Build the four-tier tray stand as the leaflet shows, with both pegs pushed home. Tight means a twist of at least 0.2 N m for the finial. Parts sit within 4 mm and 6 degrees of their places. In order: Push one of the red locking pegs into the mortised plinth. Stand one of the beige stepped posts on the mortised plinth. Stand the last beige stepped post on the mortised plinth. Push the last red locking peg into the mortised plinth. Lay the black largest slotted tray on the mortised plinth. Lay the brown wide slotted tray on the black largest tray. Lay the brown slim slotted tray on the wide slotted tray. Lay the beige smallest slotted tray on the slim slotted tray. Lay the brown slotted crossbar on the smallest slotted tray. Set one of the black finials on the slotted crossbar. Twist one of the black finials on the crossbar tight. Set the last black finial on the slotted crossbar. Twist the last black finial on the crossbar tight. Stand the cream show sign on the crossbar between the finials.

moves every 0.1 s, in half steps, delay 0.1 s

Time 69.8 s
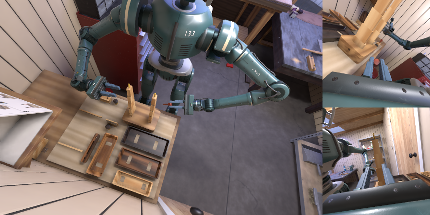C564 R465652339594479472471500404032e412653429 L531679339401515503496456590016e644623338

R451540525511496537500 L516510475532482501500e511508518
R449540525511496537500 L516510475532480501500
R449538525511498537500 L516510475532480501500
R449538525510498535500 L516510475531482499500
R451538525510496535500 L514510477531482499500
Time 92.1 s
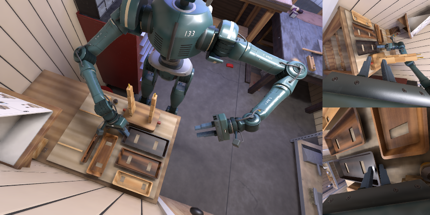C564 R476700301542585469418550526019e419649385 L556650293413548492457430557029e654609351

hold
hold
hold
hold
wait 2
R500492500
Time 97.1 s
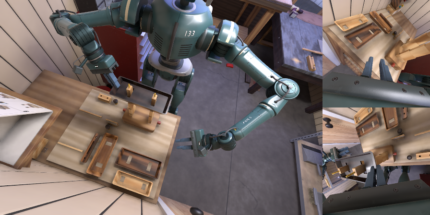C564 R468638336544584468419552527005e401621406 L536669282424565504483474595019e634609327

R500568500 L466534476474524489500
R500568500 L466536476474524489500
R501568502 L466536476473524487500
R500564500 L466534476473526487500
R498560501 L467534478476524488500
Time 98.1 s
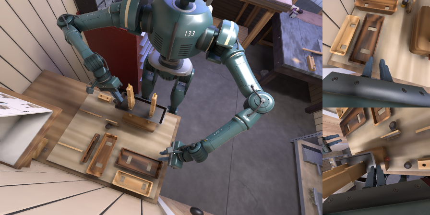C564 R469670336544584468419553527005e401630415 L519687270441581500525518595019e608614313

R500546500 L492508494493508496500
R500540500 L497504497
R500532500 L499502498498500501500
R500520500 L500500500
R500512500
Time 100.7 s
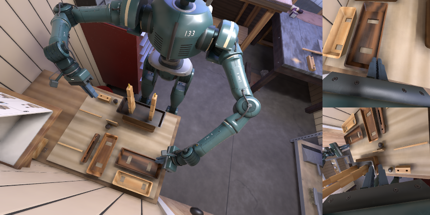C564 R441655332544584468419553527013e399622422 L516698267442582499529522593003e600622312

hold
hold
hold
hold
L500492500
L500482500
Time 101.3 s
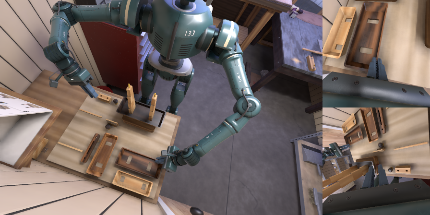C564 R441655332544584468419553527013e399621422 L516698267442582499529522593003e600621312

L499468502
L498456509501500502500
L497440518502498506500
L496428528500498508500
L495418539499498511500
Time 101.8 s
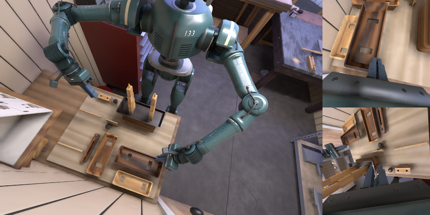C564 R441655332544584468419553527013e399621422 L516688269441581499528522593003e604615312

L495414549501496510500
L497412555501496512500
L496414557501498512500
L496414557501498510500e536446523
L496414557500498508500
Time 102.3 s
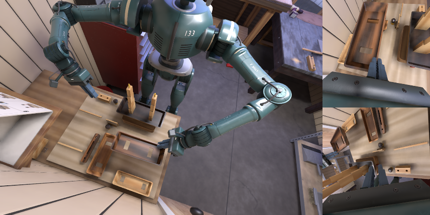C564 R441655332544584468419553527013e399621422 L515663284433574496523525594003e618598318

L496414557500498506500
L497414553501500504500
L495410549
L494408545
L494408543500502500500
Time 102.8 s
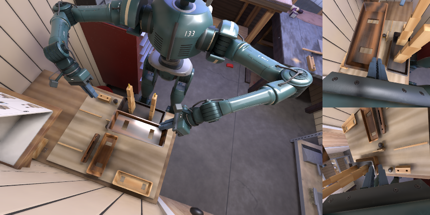C564 R441655332544584468419553527013e399621422 L514641297430572496521526594003e623588323

L496408543499502498500e504454522
L497414549500504494500e498450523
L500422556502504491500
L503438568501504489500
R500498500 L507456573501506487500
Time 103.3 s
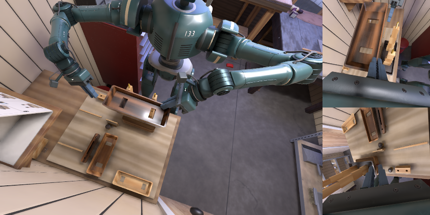C564 R441655332544584468419553527013e399621422 L514618311434575497524525594003e624576329

L510476570501506487500
L510490562501504489500
L507500546502502493500
L506504529501502496500
L504502513
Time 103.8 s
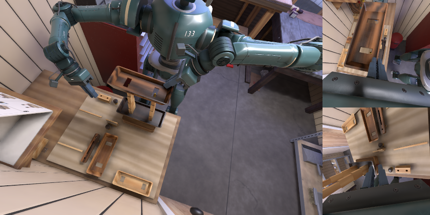C564 R441655332544584468419553527013e399621422 L516612329442582500530521593003e623569334

Le499492504
hold
hold
hold
hold
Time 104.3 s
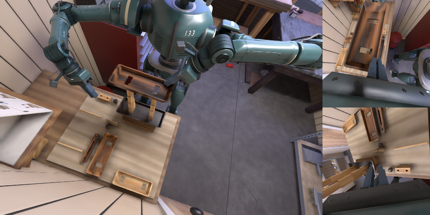C564 R441655332544584468419553527013e399621422 L517612330443582500531521593003e623568334

L500500500
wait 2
L500506500
L499514498
L499524498500502500500
L500530500
L498534501
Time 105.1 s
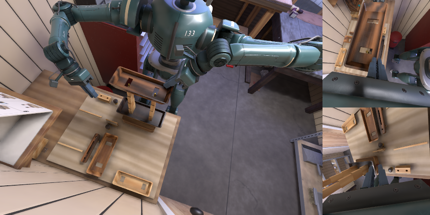C564 R441655332544584468419553527013e399621422 L517616330443582501531521593003e623569333

L500536500
L500538500
L500542500
L500548500
L500554500e491506492
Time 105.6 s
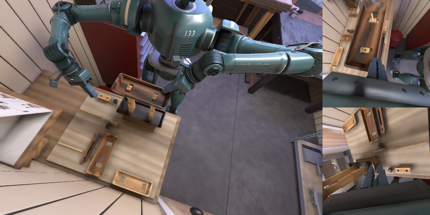C564 R441655332544584468419553527013e399621422 L516629329443582501531521593003e622572330

L500560500e487504491
L500566500
L500564500
L501560502
L500550500
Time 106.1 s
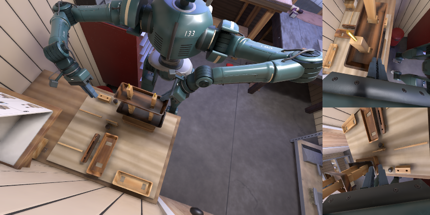C564 R441655332544584468419553527013e399621422 L516644329443582501531521593003e619574327

L500544500
L502542499
L501544502e493530481
L501546502502500499500e495550476
L500546500e500552477
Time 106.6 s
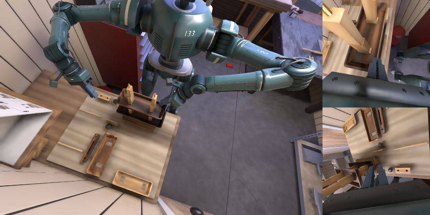C564 R441655332544584468419553527013e399621422 L516657330443582501531521593003e616579323

L499540498500500500500e497538484
L499532498
L500520500
L500512500
hold
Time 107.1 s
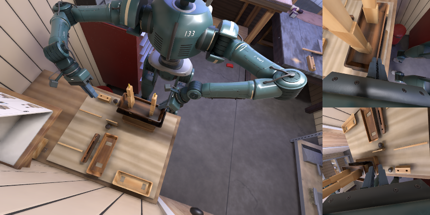C564 R441655332544584468419553527013e399621422 L516665329443582501531520593003e615588319

L502502499
hold
hold
L500502500499500498510
R499502498 L500500500
R501512487497502503500 L499490502500500500500
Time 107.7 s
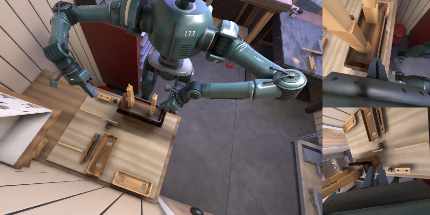C564 R441655332544584468419553527013e399621422 L516666329443582501531521593012e614588319

R503526476494504508500 L501480502502498501500
R507544460489504513500 L504472493502494501500
R508558450487506518500 L507468481505490503500
R508568441485508521500 L509466466512484505500
R509572437486508523500 L513466451514478506500
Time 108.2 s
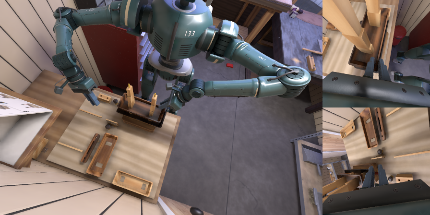C564 R443666323534585459415546526013e400627415 L517659327442581501526518595013e620586322

R507572431486508525500 L513472438517474508500e532506516
R507566429484506525500 L512480432519470507500
R505560430486506525500 L507490429521468507500
R504552434490506522500 L503500430521470507506
R503542445490504517500 L501512431519470507500
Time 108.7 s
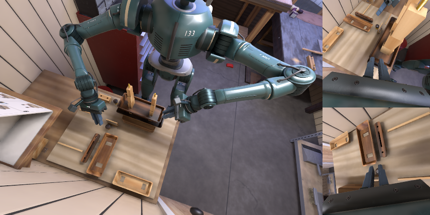C564 R445682306515584448409532526013e405636403 L520653311437578499502503600013e625589324

R504532455494504514500 L496522430519468507500
R503522468495502510500 L493532431518466505500
R500514479496502507500 L490540430518468505500
R499508490 L490546428518468505500e467518478
L490548428518466505500e462520478
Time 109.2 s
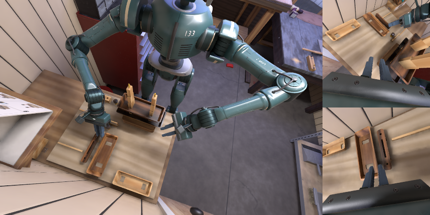C564 R446690295503582443406522526013e411642394 L518660292434574494473484595019e622595320

L489546426516466504500
L491546426516466504500
L492542423516466504500
L494538423516466504500
L494534421513466502500
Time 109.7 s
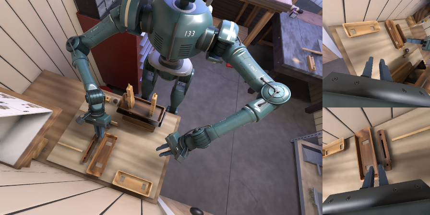C564 R446690295503582443406522527013e411643394 L516673272434573485446467578019e612603315

L496532420513466502500
L495530418514464504500
L496530420512464505500
L494528423511466503500
L494526429511468501500
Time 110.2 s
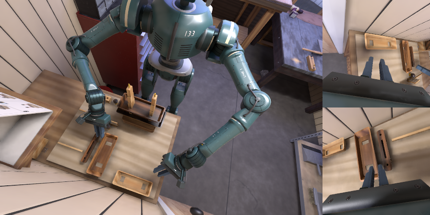C564 R446690295503582443406522527013e411643394 L514682248438574473425455548019e596613310

L495524439509472502500
L496520449507478502500
L498514463504484501500
L498508478502488501500
L499502488
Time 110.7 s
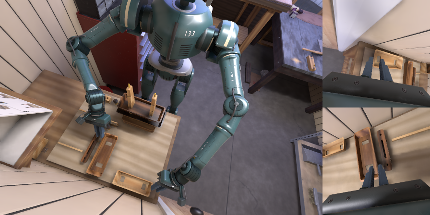C564 R446690295503582443406522527013e411643394 L513688235443575467418451529019e585620310

hold
hold
hold
hold
R502506499
R502514499
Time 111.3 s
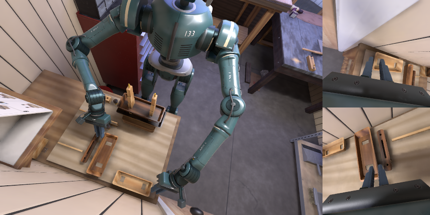C564 R446690295503582443406522527013e411643394 L513688233444575466418450526019e584621310

R504524499
R506528498
R506528498
R506528498
R504524499
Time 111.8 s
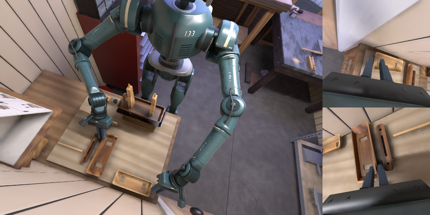C564 R447697295503582443406522527013e413645393 L513688233444575466418450526019e584621310

R504516499
hold
R500502500
R498500501500498500487
hold
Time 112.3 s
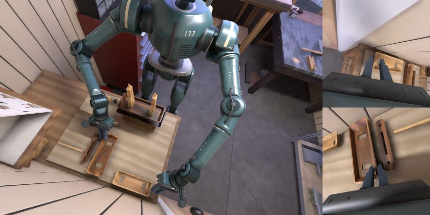C564 R448700295503582443406522526010e414647393 L513688233444575466418450526019e584621310

R500500500
hold
hold
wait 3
R500492500 L498506501
R500480500 L494510502
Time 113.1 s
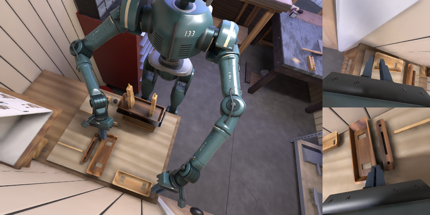C564 R448700295503582443406522526003e414647393 L513688233444575466418450526019e584621310

R500464500500496500500 L491516505
R505454503500492500500 L491520505
R508440506499486498500 L490522503
R513430509499478496500 L488522503
R516422512499470496500 L487524506
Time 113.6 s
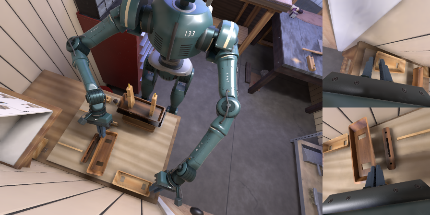C564 R449688295508582443404523518003e411643394 L510693234444575466418450526019e581624311

R521420515501466496500 L488520503
R524420518501462496500 L490516503
R522424519499462496500 L494510502500500500481
R522428519499462496500 L496506501
R522428519499462496500
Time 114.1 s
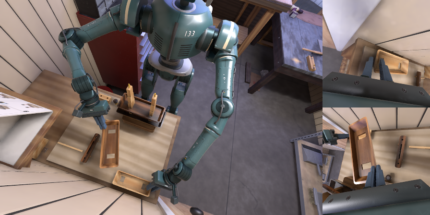C564 R454667300529581449404526486003e407634395 L508698235444575466418450526015e577628312

R522426519497462497500
R522424519497462497500e497470488
R520420519499462498500
R520416519498462499500
R520412517498464499500
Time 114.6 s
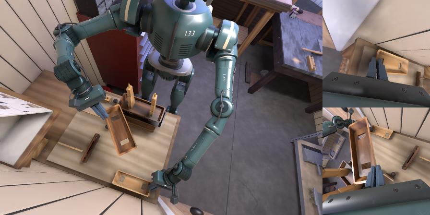C564 R460646305547579462416527452003e406626392 L508698235443575466418450526004e577628312

R518410518498464501500
R518410520498462501500
R519414524498462501500
R522426527498462501500
R528438532497464503500
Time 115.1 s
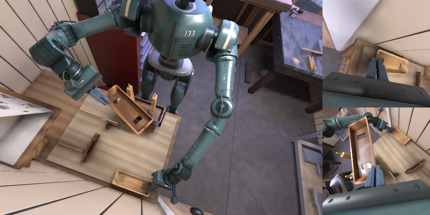C564 R465622311558579479438525426003e409618383 L508698235443575466418449526004e577628312

R531458537497464503500
R533474541499466502500
R530490539499470502500
R529500535499474502500
R522504527501482502500
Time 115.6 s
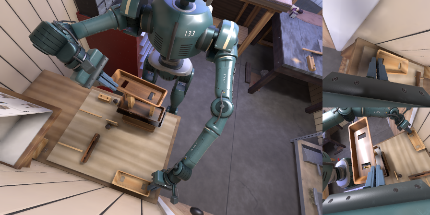C564 R473614321559580495463522410003e412613378 L508698235443575466418449526004e577628312

R513504517500490500500
R507504508500496500500
R501502502500498500500
hold
hold
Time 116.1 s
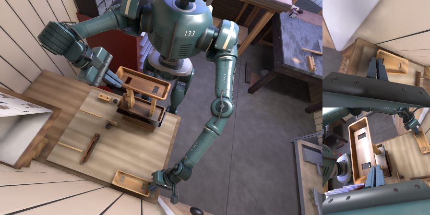C564 R476615324559581500470521407003e412614377 L508698235443575466418449526004e577628312

hold
R500500500
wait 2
R500508500
R500516500499500502500
R499524498
R499530498
R500534500500500500500
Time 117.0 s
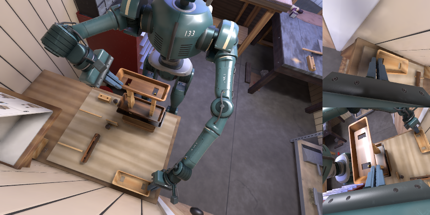C564 R476618324558582499470520407003e412615378 L508698235443575466418449526004e577628312

R500536500
R500538500
R500542500
R500546500
R500546500
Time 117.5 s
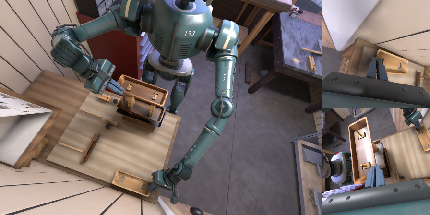C564 R476628324558582499470520407003e411620381 L508698235443575466418449526004e577628312

R500546500
R500544500
R500542500
R500544500
R500546500
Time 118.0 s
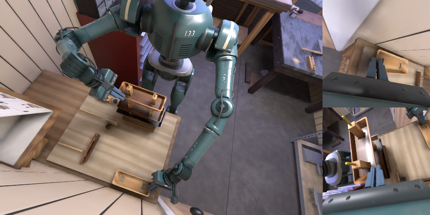C564 R476641324558581499470520407003e410627385 L508698235443575466418449526004e577628312

R500546500
R500540500
R500530500
R500520500
R498512501
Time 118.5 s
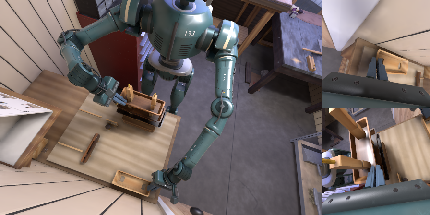C564 R476651325558581499470520407003e410631387 L508698235443575466418449526004e577628312

R500506500
R500502500
hold
hold
R500502500500500500510
R499500498 L500500500
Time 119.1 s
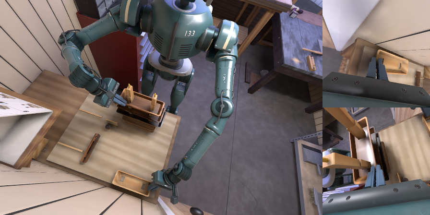C564 R476653325558581499470520407003e410632387 L508698235443575466418449526004e577628312

R499492496 L500492500
R498482494500502500500 L500482500
R493476490500506500500 L501468504500500500500
R489474482498512501500 L499454511501500504500
R482476472497520503500 L501442525504500505500
